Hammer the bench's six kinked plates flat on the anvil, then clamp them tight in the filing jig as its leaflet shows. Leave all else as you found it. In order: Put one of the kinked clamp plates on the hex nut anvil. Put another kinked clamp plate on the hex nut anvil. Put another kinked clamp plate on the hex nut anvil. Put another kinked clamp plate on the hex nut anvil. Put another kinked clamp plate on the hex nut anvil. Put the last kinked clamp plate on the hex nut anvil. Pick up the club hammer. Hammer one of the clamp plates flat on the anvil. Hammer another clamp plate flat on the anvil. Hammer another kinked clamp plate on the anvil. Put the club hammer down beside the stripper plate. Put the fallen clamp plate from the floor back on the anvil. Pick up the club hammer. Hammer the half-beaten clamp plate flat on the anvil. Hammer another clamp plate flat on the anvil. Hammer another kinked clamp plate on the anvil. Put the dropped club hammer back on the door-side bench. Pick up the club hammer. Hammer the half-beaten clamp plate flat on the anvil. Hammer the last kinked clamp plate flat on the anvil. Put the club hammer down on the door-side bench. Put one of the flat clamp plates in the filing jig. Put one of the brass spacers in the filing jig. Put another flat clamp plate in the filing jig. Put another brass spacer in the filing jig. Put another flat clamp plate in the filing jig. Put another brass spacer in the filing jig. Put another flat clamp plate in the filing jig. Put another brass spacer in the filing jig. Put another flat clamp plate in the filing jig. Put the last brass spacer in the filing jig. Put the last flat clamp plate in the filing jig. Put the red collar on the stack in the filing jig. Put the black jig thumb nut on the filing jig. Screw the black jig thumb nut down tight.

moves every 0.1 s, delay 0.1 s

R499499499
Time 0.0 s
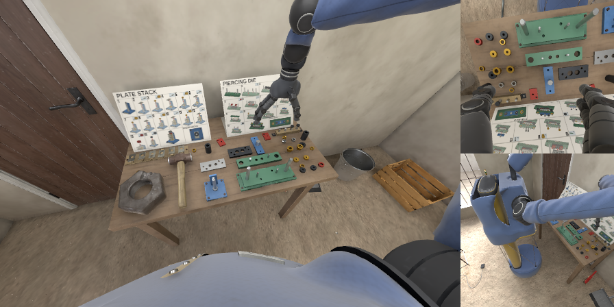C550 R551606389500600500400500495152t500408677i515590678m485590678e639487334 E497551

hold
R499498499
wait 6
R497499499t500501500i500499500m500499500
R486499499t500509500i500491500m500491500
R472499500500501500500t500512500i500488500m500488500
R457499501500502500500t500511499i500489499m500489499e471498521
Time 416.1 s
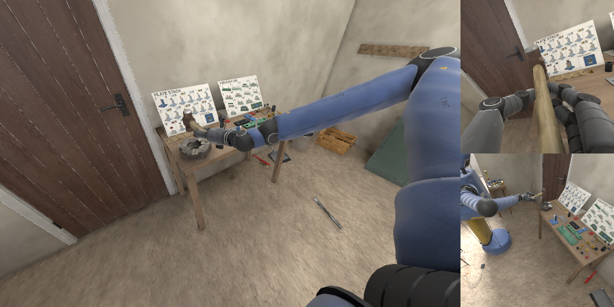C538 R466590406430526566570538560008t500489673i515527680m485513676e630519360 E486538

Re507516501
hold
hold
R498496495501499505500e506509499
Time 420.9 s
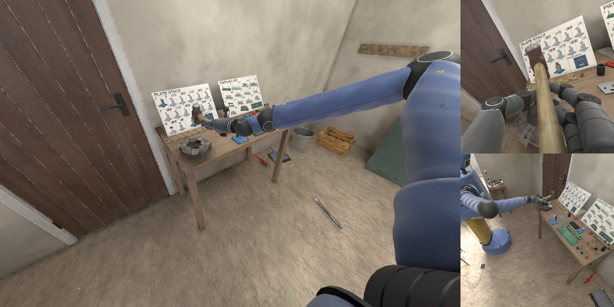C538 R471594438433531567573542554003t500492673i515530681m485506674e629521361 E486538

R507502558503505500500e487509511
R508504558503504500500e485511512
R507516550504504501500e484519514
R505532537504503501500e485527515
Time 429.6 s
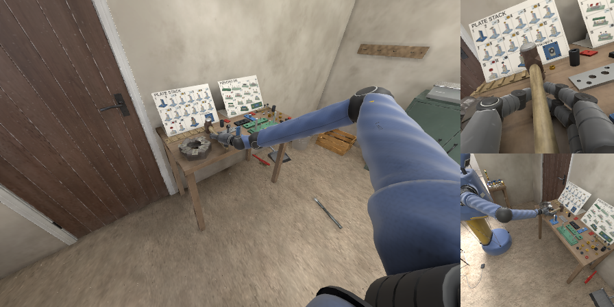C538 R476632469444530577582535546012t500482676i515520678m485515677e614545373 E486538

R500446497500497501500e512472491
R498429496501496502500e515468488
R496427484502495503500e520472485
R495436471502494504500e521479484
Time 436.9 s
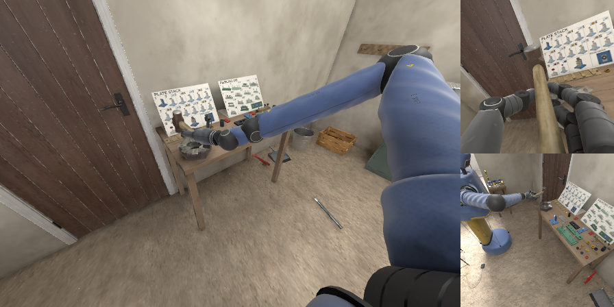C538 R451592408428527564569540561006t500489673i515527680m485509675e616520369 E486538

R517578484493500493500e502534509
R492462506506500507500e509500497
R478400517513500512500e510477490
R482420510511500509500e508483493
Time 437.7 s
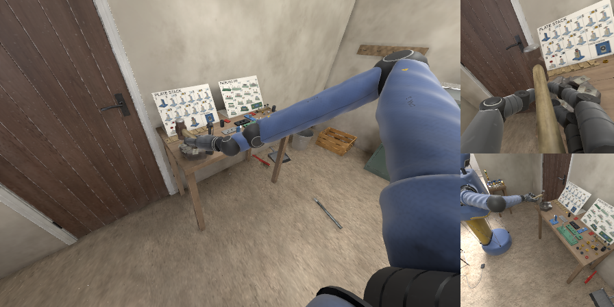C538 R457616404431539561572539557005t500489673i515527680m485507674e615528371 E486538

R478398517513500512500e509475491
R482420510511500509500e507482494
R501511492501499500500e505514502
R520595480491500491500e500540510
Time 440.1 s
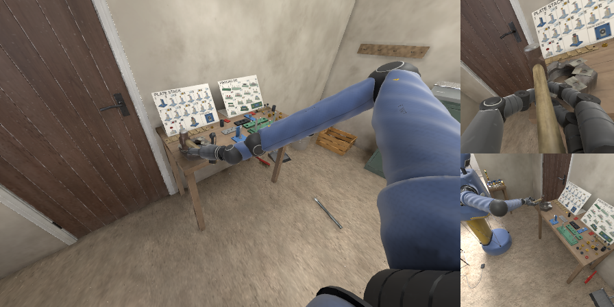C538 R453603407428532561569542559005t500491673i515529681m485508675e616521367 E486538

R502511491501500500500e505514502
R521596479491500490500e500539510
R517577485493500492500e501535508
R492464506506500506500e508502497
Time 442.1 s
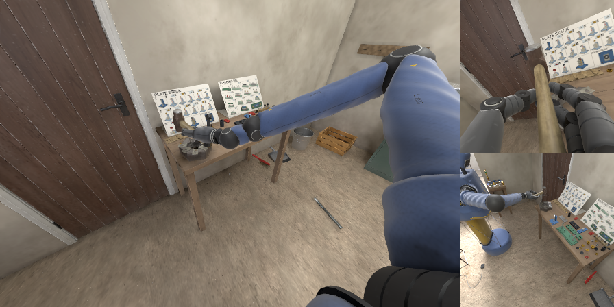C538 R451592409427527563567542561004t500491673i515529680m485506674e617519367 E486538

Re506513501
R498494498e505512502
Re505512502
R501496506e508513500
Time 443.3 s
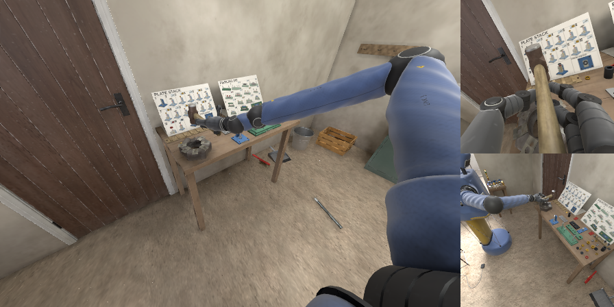C538 R464596444433532567574540554004t500491673i515529680m485506674e620519365 E486538

R520505554502506499500e497512505
R518515548503505500500e494518508
R514530537504503501500e492527511
R509543522e492534512
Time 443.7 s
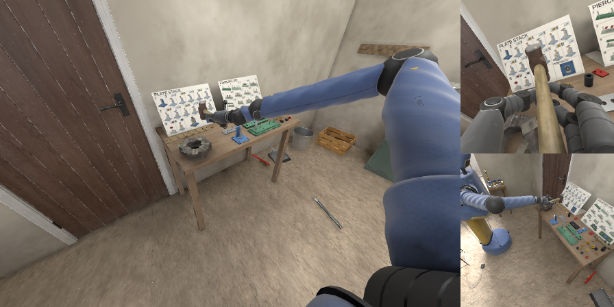C538 R472602466439535571578539549004t500491673i515529680m485506674e617523368 E486538

R504549509e492538512
R500544499e498544509
R499537496e503550506
R500527497e502541504
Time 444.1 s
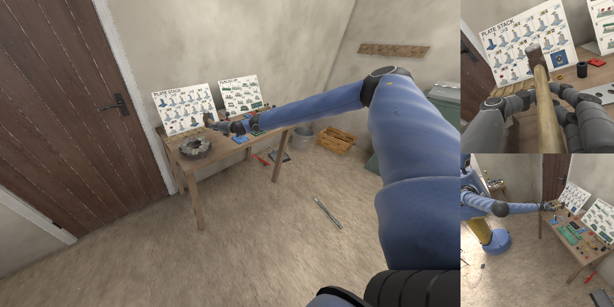C538 R474624470439536571579538548004t500491673i515529680m485507674e616538371 E486538

R499518498e500527503
R497508498504500502500e497517503
R498501498e498512502
Re500510501
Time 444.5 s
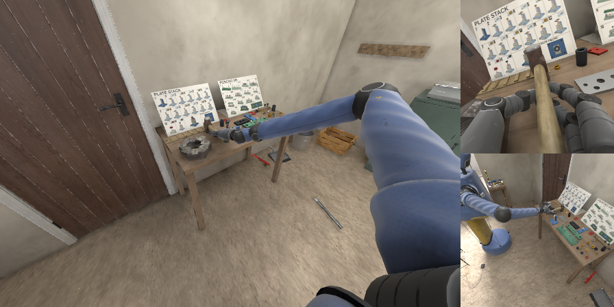C538 R474630470440535572579538548004t500491673i515529680m485506674e615543372 E486538

Re502510500
Re502507500
Re501506500
Re499506501
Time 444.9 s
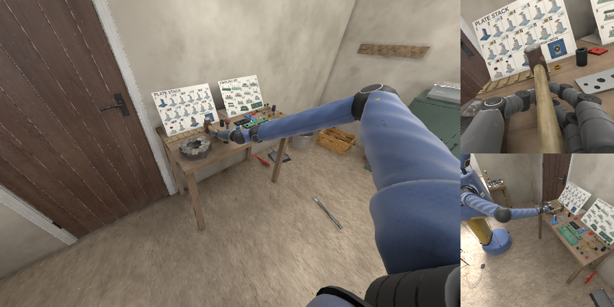C538 R474631470439534572579538549004t500491673i515529680m485506674e615544373 E486538

R500496498504500502500
hold
R500496499503500502500
R499495499
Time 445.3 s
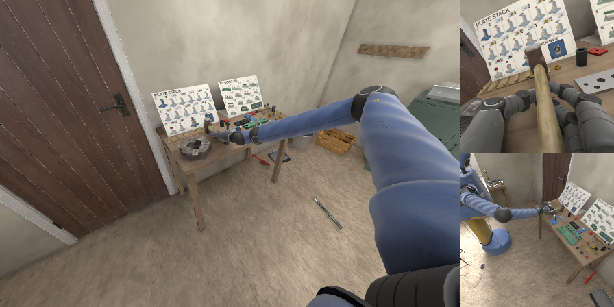C538 R474631470439533572579538549004t500491673i515529680m485506674e615545372 E486538

R500496498504500502500
hold
hold
hold
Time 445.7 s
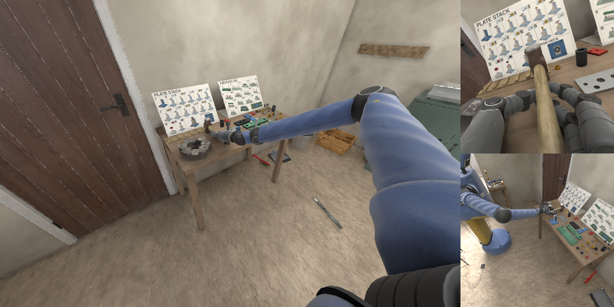C538 R474632470439533572578538549004t500491673i515529680m485506674e616545372 E486538

hold
R499497499500500500500t500508496i500483495m500496498
Rt500499500i500499500m500499500
R499498499501500500500t500499500i500501500m500501500
Rt500497500i500502500m500503500
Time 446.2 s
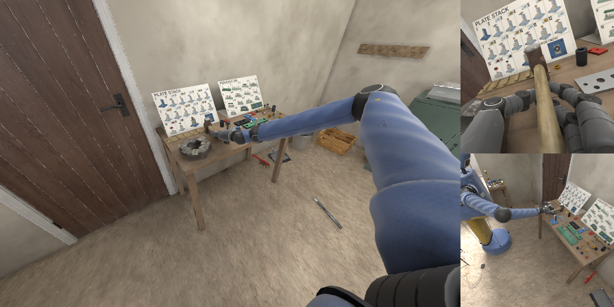C538 R474631470439535571579538548006t500490673i515531681m485507674e615544373 E486538

Rt500497500i500503500m500504500
Rt500488501i500505498m500514501
Rt500479503i500511497m500523503
Rt500480503i500508498m500529503
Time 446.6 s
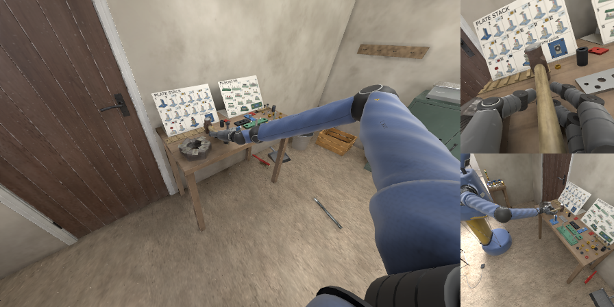C538 R474631470439534571578538549020t500482674i515535680m485515675e615544373 E486538

Rt500486502i500502499m500528502
Rt500493501i500495500m500512501
Rm500500501
R499499498m500494501
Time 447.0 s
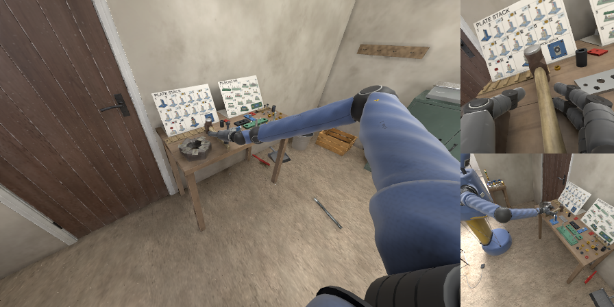C538 R474631470439533572579538549053t500465676i515538678m485542678e615545373 E486538

Rt500499500m500495500
hold
hold
hold
Rm500498500
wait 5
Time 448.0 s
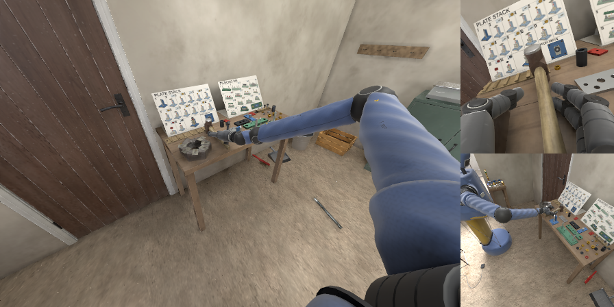C538 R474631470439533572579538549050t500463676i515536678m485535678e615545373 E486538

Rm500498500
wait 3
R506502494500500498500t500502500i500497499m500497499
R512505489501501498500t500509498i500492498m500492498
R514506488502501499500t500518496i500486497m500486497
R510505491502500500500t500521494i500484496m500484496
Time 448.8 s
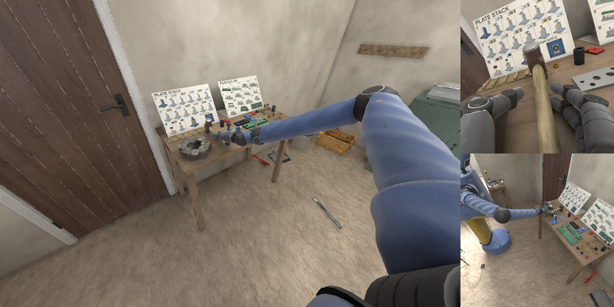C538 R477633468440534573580536549040t500469675i515531677m485530677e619546371 E486538

R506502495t500494502i500504501m500504501
Rm500510503
Rt500484504i500511503m500513503
Rt500494501i500504501m500505501
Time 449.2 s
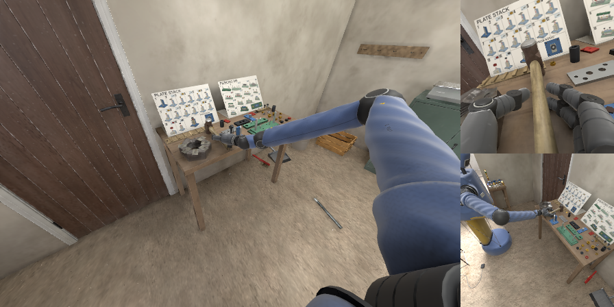C538 R479634466440533573579535549042t500467676i515531678m485532678e620546370 E486538

Rt500504500i500497500m500495500
Rt500505500i500495500m500494500
Rt500505500m500494500
Rt500505500i500496500m500494500
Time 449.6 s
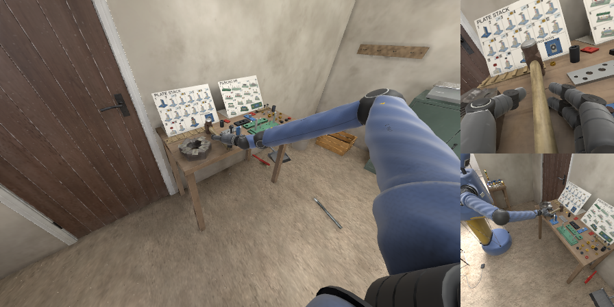C538 R479634466440533573579535549037t500470677i515529678m485529678e620546371 E486538

Rt500505500i500495500m500494500
Rt500505500m500494500
Rt500505500i500496500m500494500
Rt500505500i500496500m500494500
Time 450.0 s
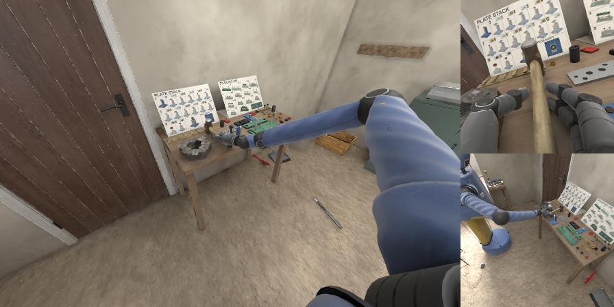C538 R479634466440533573579535549024t500476677i515524678m485522679e620546371 E486538

Rt500505500i500496500m500499499
Rt500505500i500496500m500500499
Rt500499500i500495500
Rt500502499i500499499m500496499
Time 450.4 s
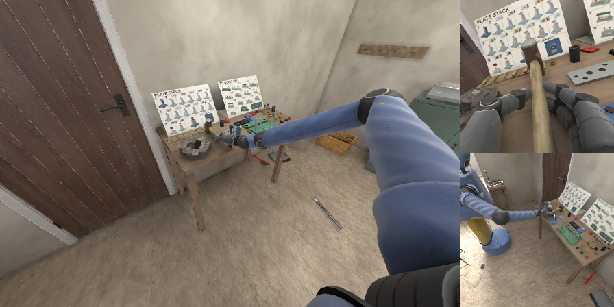C538 R479634466440533573579535549019t500479677i515520678m485520678e620546370 E486538

Rt500504498i500497499m500494499
Rt500507498m500494499
Rt500506498i500497499
Ri500496499
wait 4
R499500499t500506498i500495498m500495498
hold
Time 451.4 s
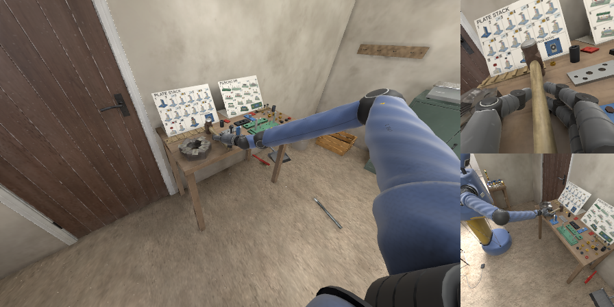C538 R479634466440533573579535549017t500480676i515520678m485519678e620547371 E486538

R499500499
Rt500505498i500496499m500497499
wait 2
Rt500509497i500493498m500494498
Rt500515494i500488496m500489496
Rt500518493i500486495m500487496
hold
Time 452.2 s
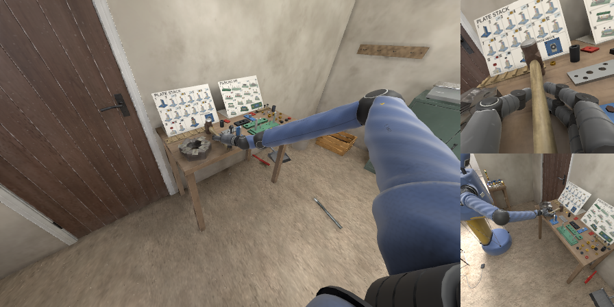C538 R479635466440533573579535549013t500482676i515520677m485516677e620547371 E486538

Rt500517493i500486495m500489496
Ri500485495
R500496499
R500482499
R499464499500499500500e507481495
R499446497500498501500t500518491i500483493m500488495e512473491
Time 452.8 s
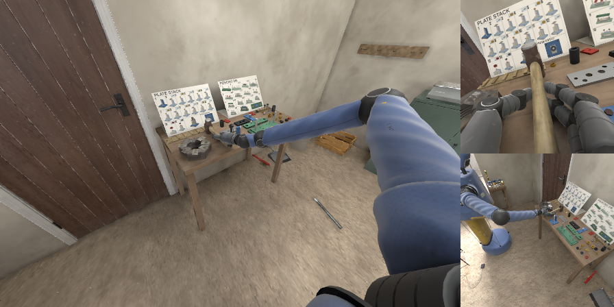C538 R479630466440534572579535549012t500484676i515521678m485516677e621543369 E486538

R498433495501497502500t500519490i500479491m500485494e515471488
R494427486503496504500t500521489m500479491e515474487
R488435473504496504500i500477491e514481488
R481452459504495505500e511490491
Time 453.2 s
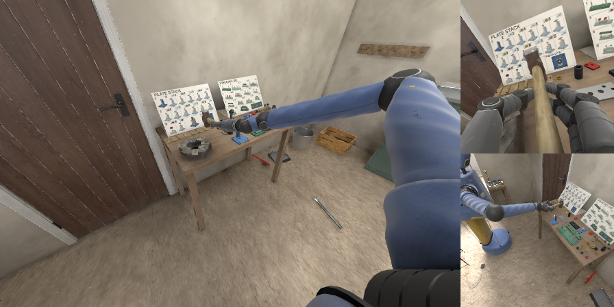C538 R478606460437535569577537552013t500486675i515523679m485519678e627529364 E486538

R477468450504495505500e508497494
R474478445504495505500e503504498
R474480443504496505500e503505499
R474482442504496505500e499505501
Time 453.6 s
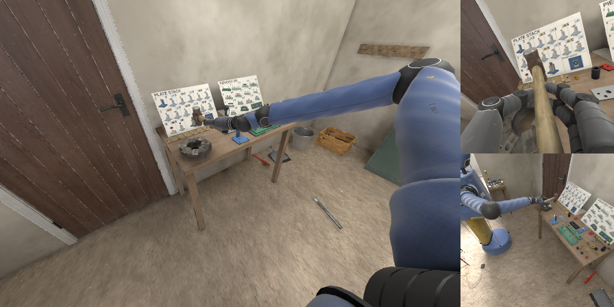C538 R469598438432534565573538556013t500486675i515523679m485519678e628525362 E486538

R474482442504495505500e497507502
R475484446e496508504
R478484453503497504500e496507504
R482487462503498504500e496507504
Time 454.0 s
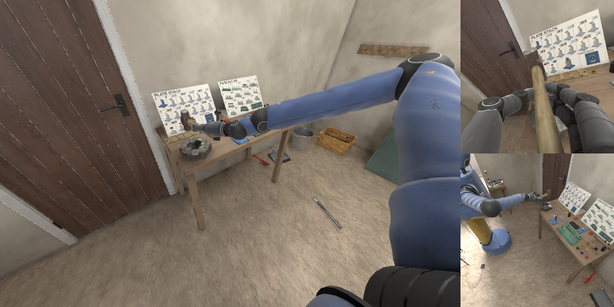C538 R459593417429533562570539559013t500486675i515523679m485519678e625522363 E486538

R486488470503498504500e498509503
R491491482e499513503
R496494493504499504500e505514501
Re506515500
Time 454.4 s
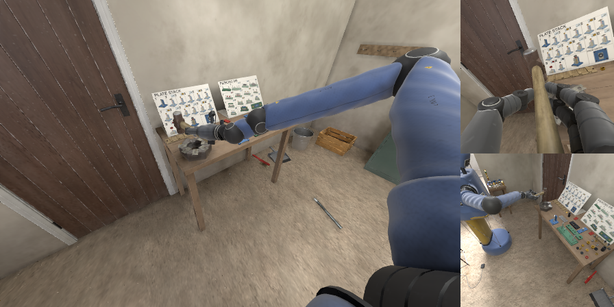C538 R456591409428532561569540560013t500486675i515523679m485519678e623520364 E486538

hold
R498494498505500505500
hold
hold
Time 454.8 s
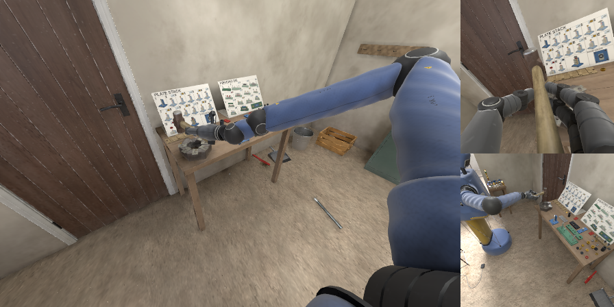C538 R456591409428531562569540561013t500486675i515523679m485519678e623521364 E486538

R495494494506502510500
R495506488506504513500
R509565480499503503500
R520606476492501493500e497545510
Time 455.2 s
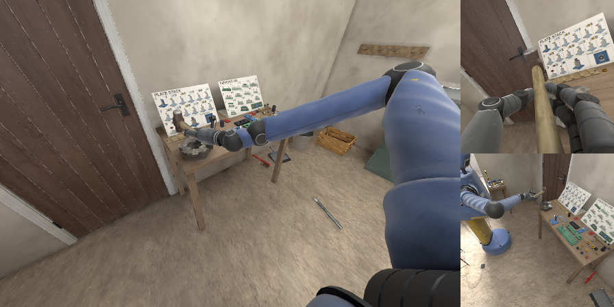C538 R457599406429526565569544558012t500486675i515523679m485518678e624534367 E486538

R505530492499500500500
R480412513513499513500
R480406514512499512500
R492461501507499506500
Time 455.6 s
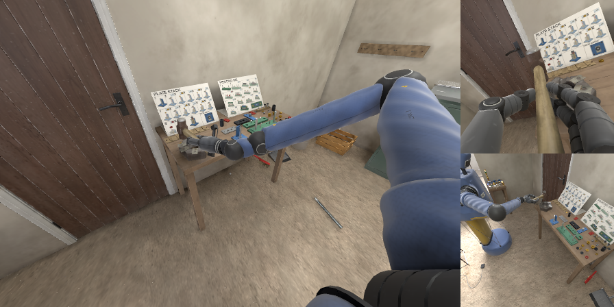C538 R455590407428521566567545559011t500488674i515524679m485519678e623530367 E486538

R512562486496500495500
R521607481490500489500e496533508
R505529494499500499500
R481412513513500512500
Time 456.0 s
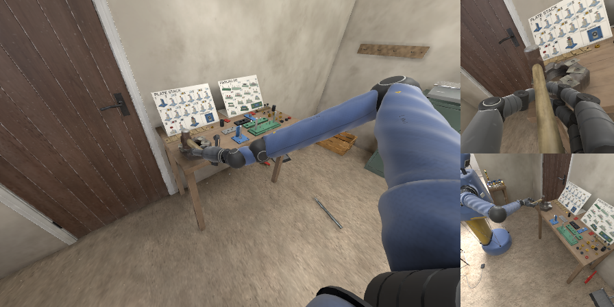C538 R459613403430531564570544556011t500488674i515525679m485519678e622537368 E486538

R480405513512500512500
R492459501507499506500
R511562486496499495500
R521607481490500489500e496532508
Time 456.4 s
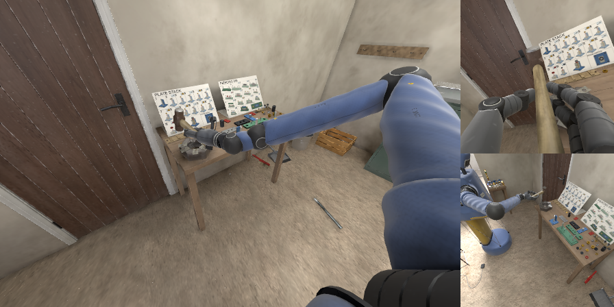C538 R457599406428525565568544558011t500488674i515525679m485518678e624535368 E486538

R505531494499500499500
R481412514513500512500
R481405513512500512500
R492458501507499506500
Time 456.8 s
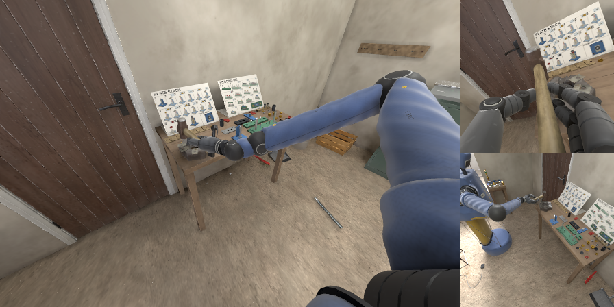C538 R455590407428521566567545559009t500489673i515526679m485515677e623530367 E486538

R511561486496499495500
R520605482491500490500
R505529494500500499500m500485493
R482412513513500513500m500483492e498467498
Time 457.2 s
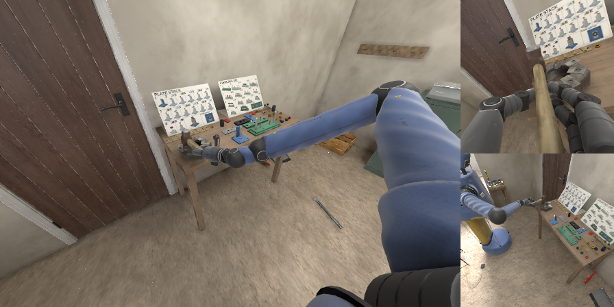C538 R459614403430532564571544556009t500490673i515528680m485515677e624543367 E486538

R479402513512499512500e495454498
R488452502508499507500e499482499
R509549488497500496500
R522609480491500489500
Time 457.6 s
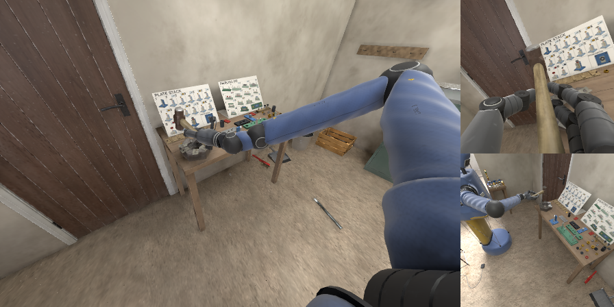C538 R457599406428526565568544558008t500489673i515526679m485514677e623531369 E486538

R507528495499500499500
R483412514513500513500t500517492i500471490m500483493e504480496
R479401513513500512500e499466496
R489459500508499506500e503495499
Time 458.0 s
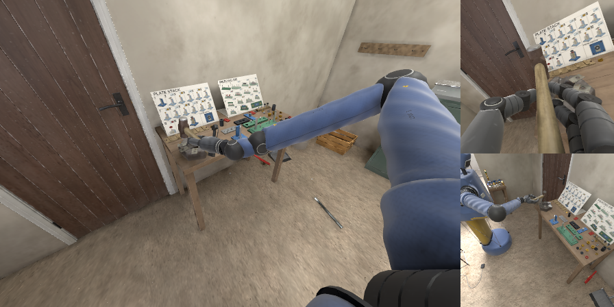C538 R455590407428521566567545559007t500490673i515527680m485512676e621527367 E486538

R511560486496499495500e505532505
R522604482490500490500
R505527495499500499500
R482413514513500512500
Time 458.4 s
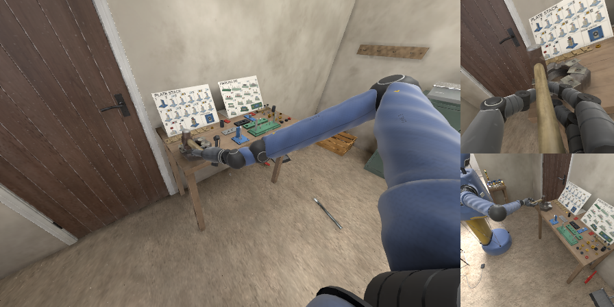C538 R458610404429530564569545556006t500491673i515529680m485512677e622539368 E486538

R480401514513500512500
R491459500508500506500e502492499
R511560486497500495500
R520603482491500490500
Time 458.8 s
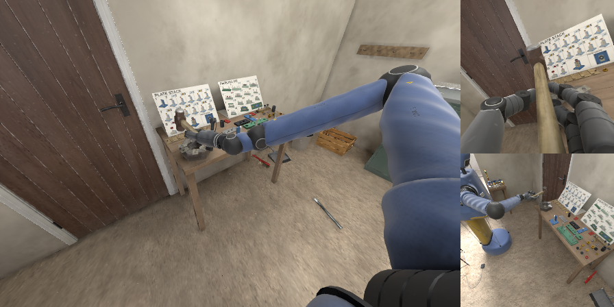C538 R457600406429526565569544558006t500490673i515527680m485510676e622532368 E486538

R506527494499500499500
R483412513513500512500e504478496
R479401513513499512500e500466496
R488458500508499506500e502495499
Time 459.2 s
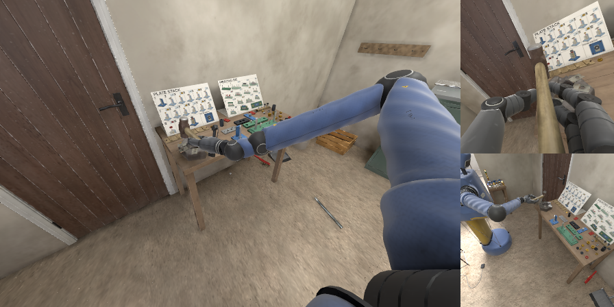C538 R455591407428521566567545559005t500491673i515528680m485510676e622528367 E486538

R510560487496500495500e504534505
R521605482491500490500
R506526495500500499500
R482411513513500513500e506483495
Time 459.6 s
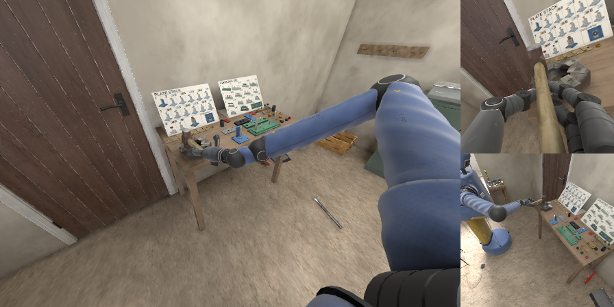C538 R459614403430532564571544556005t500492673i515529681m485510676e622538368 E486538

R479400513513500512500e502469495
R487446502509499507500e504494498
Re507513500
Re506515501
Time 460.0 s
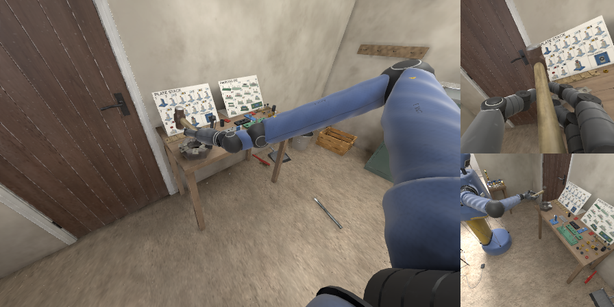C538 R455590407428521565567545559005t500492673i515529681m485509676e622528367 E486538

R499493500e506513502
R497491497505500503500e503512502
Re504513501
Re504516502
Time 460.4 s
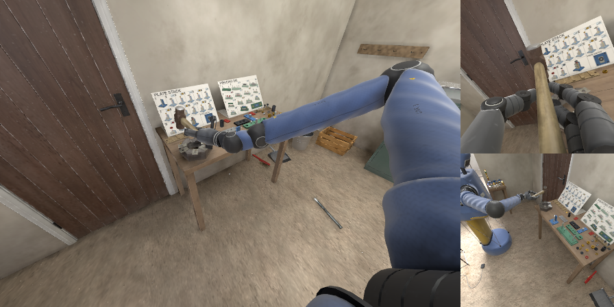C538 R455590407428521566567545559005t500492673i515529681m485509676e622527367 E486538

Re506515501
Re506515501
R498496498505500503500e505515501
Re506515500
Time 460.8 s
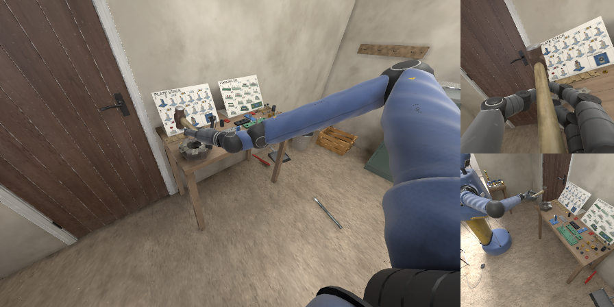C538 R455588407428520566567544560005t500492673i515529681m485509676e622525367 E486538

R498495498
hold
R494495496503498502500
R489495493502496500500
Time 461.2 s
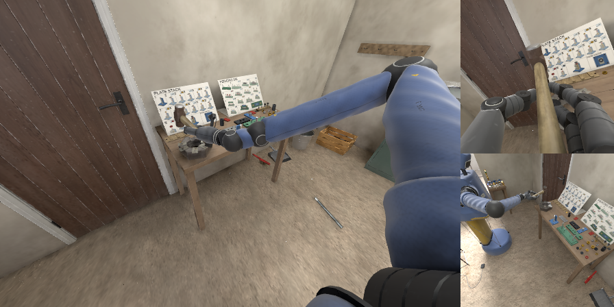C538 R454588407427521566567544560005t500492673i515529681m485509676e621525366 E486538

R495531485498496495500e491496505
R512596474491497488500e490521511
R513578481493499492500t500516491i500471489m500490495e498529509
R493462507507500507500e509502497
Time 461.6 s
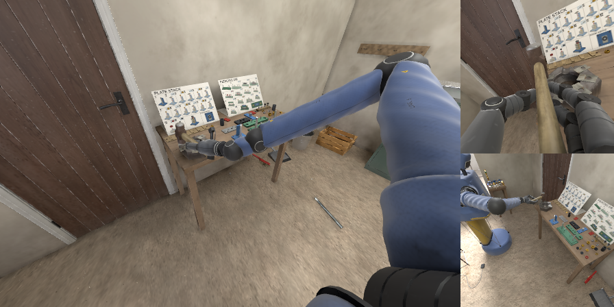C538 R457612400428536559569542558005t500491673i515528680m485508675e617526369 E486538

R481401519513501513500e510478491
R483418511t500514492i500468488m500486493e509487493
R501512492502500500500e507519503
R520596480492500491500e502544512
